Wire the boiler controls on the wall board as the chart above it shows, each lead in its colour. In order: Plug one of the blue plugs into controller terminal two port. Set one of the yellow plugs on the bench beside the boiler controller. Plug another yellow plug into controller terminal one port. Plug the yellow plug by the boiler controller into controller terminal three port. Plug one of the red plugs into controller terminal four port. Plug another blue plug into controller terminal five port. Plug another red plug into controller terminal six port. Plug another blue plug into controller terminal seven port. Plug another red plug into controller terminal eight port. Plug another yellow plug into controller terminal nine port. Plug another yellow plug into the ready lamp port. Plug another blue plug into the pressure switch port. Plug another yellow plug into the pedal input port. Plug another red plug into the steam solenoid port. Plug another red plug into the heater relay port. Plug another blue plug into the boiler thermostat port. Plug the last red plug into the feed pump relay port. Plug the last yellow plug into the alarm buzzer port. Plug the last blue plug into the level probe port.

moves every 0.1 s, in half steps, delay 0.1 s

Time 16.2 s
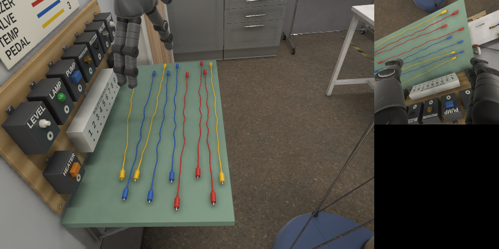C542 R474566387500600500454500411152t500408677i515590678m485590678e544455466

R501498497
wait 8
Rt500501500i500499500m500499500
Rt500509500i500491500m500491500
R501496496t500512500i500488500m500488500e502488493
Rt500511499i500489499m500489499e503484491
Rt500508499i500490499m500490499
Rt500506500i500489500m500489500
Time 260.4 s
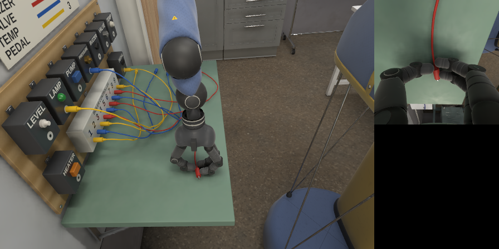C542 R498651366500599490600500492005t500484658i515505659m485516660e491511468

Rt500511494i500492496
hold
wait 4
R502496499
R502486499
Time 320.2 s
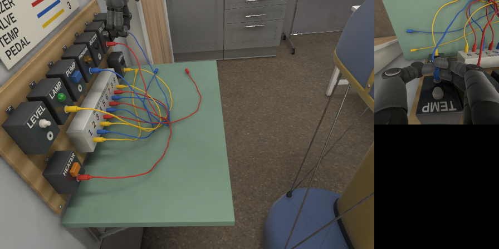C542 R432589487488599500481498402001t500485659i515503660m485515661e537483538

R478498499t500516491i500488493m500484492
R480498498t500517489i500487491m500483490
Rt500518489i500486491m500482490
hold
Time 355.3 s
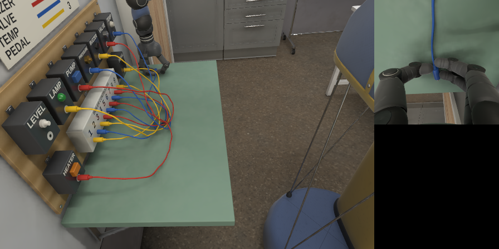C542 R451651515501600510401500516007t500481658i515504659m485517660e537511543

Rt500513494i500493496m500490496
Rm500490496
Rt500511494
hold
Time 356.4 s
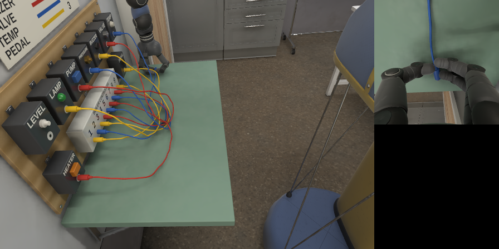C542 R451649515502599510401500516002t500485658i515504658m485516660e537509543

R501478497
Rm500491496
hold
hold
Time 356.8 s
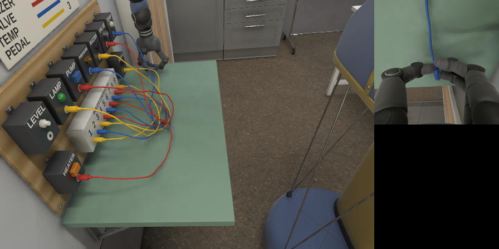C542 R451645515502599510401500516003t500485658i515504659m485517660e538507544

R520484497t500510495i500493496m500490495
R541470497t500512493i500491495m500488494
R571466497
R593466494t500513493i500491495m500487494e564486546
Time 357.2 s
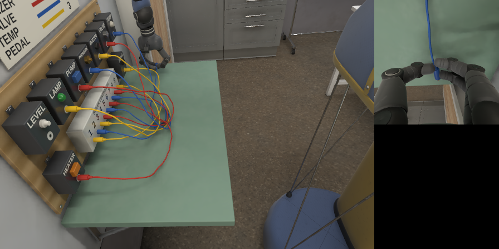C542 R455642515502599510401500516002t500485658i515504659m485517660e542506546

R598454484500496500500e565482543
R587436471499492498500t500514492i500489494m500486493e558476535
R568420458499490498500t500516490i500488493m500484492e544474523
R549408450501488497500t500517489i500487492m500483491e527468512
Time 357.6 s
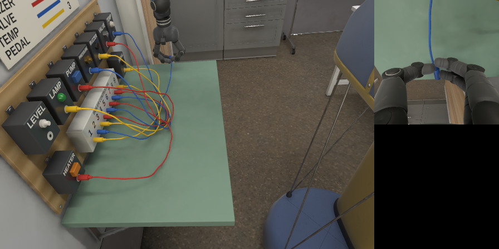C542 R474633512500599510401499513002t500486658i515503659m485517661e556502556

R536406439501484497500e508466499
R531410428501480496500e497460492
R525418418499476496500e483460482
R519426405499474498500e470458472
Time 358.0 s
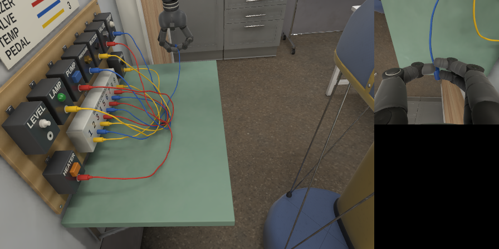C542 R482614500499599511400499502001t500486658i515503659m485516661e560494557

R512436397499472498500e456436458
R508444394501470497500e450434451
R505448389501468497500e447428442
R503454389499468498500e445428432
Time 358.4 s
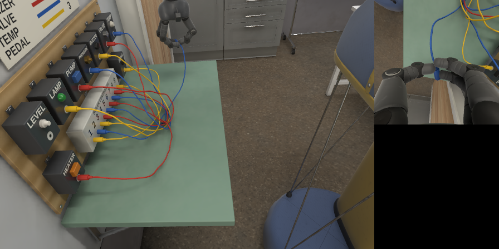C542 R485601479497599511402499481001t500486658i515503659m485516661e552481549

R500456388499468498500e446440434
R500462386497468499500e447458436
R496466387498468501500t500516490i500488493m500484492e446468434
R491468387500468500500e445472430
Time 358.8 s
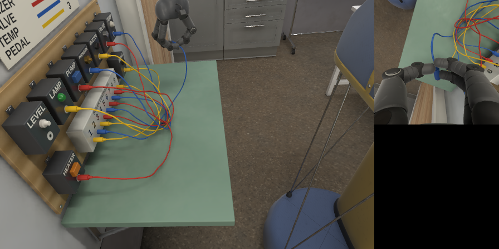C542 R485592456496599510409500459001t500486658i515503659m485516661e539467534

R489472386500468500500e443476424
R484474385497468499500t500513493i500491495m500487494e447480423
R481476386498468501500t500513492i500491494e448482422
R477480388498468501500t500513493e450486420
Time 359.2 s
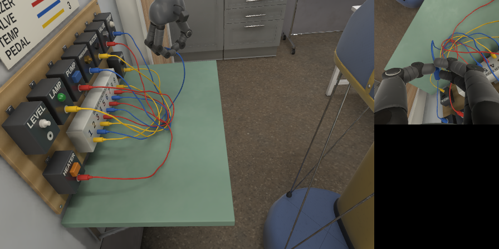C542 R482587432494599509421501439001t500486658i515503659m485516661e527461516

R473486389500468500500i500491494e449492418
R469488388498468501500e452494415
R465492389498468501500e456496414
R462492393499468503500t500514492i500490494m500486493e460498414
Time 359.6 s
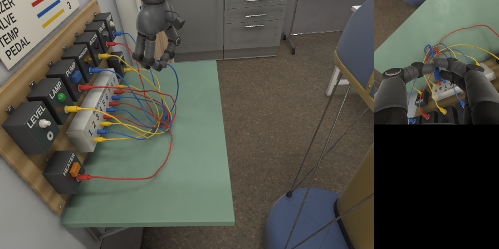C542 R475584409492599507438501422001t500486659i515503660m485516661e516457497

R460496393499468503500t500515491i500489493m500485492e462504412
R456498395499468503500t500517489i500487492m500483491e464508411
R454502395499470503500i500487491e466510410
R452502396499470503500t500518489e467514410
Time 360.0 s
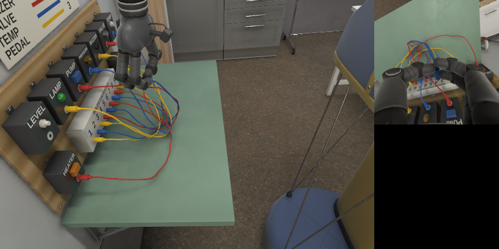C542 R466584386490599505458500409001t500486659i515503660m485516661e507456476

R452502394499468503500e471514407
R452504394499468503500e474514405
R450504396499470503500e478520408
R447504404499472503500e476534417
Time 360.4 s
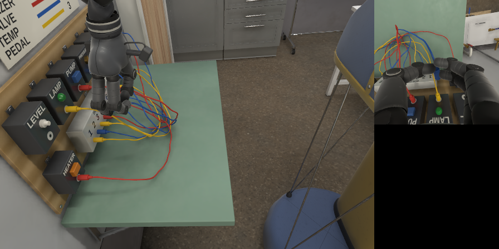C542 R455585364489599503480500402001t500486659i515503660m485516661e501458456

R438508428499480503500
R430512454499486503500
R434512480
R450510496
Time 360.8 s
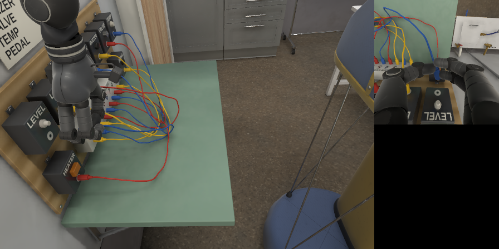C542 R441587348489599501496500400001t500486659i515503660m485516661e497464440

R472504503
Rt500516489i500488492
Rt500513492i500490494m500486493
hold
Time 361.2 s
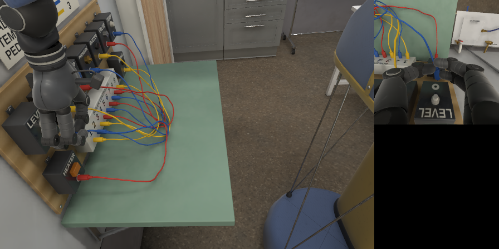C542 R434589348488599500497500400001t500486659i515503660m485516661e496466437

hold
R501498497
hold
hold
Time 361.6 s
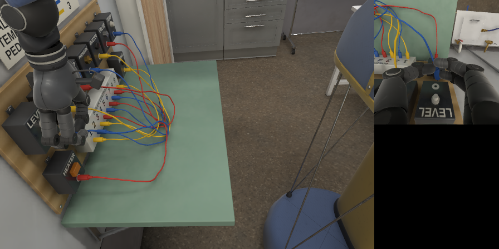C542 R434589348488599500496500400001t500486659i515503660m485516661e496466437

hold
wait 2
R497498497500506500500
R492498496499514498500
R488500496497520499500
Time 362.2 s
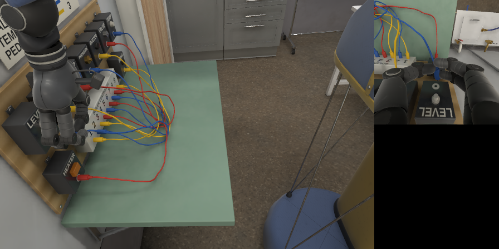C542 R434589348488599500495500400001t500486659i515503660m485516661e496467437

R484500497497524499500e494516489
R482500498498520501500e495512485
R480498496500512500500
R480498498500504500500
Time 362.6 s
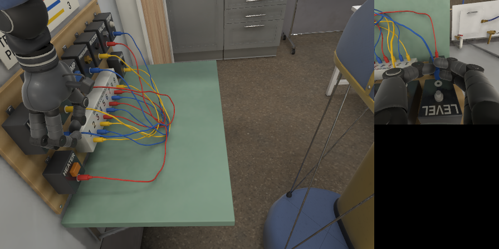C542 R430589348489599500480498402001t500486659i515503660m485516661e495469435

R480498498
R481498500
R478498499t500516490i500488493m500485492
R480498498t500517489i500487492m500483491
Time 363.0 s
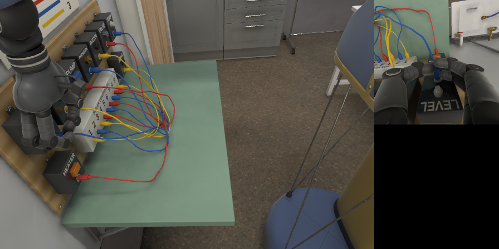C542 R427589348489599501478498402001t500486659i515503660m485516661e495470434

Rt500518488i500487491
hold
hold
hold
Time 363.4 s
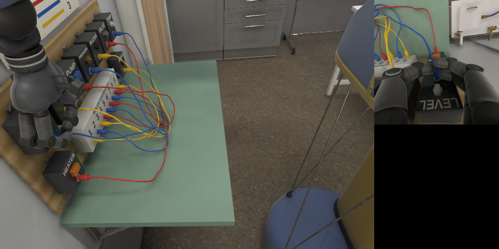C542 R426589348488599500479498402001t500486659i515502659m485515661e495470433

R496498499t500516490i500490493m500485492
R502498499t500507495i500501497m500493495
R503498501t500495500i500513500m500502498
R503498501t500491501i500514500m500505499
R503498503t500491501i500517501m500505499
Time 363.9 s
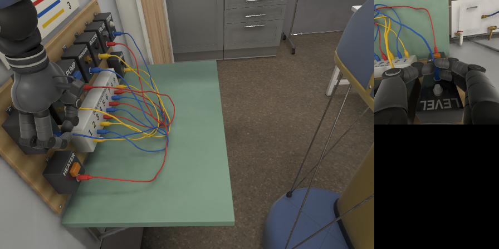C542 R426589348488599500478498402004t500485658i515507659m485517660e495470434

R505494503i500510501m500505500
R515488501t500499500i500504501
R534478499m500502500
R558464497e511472520
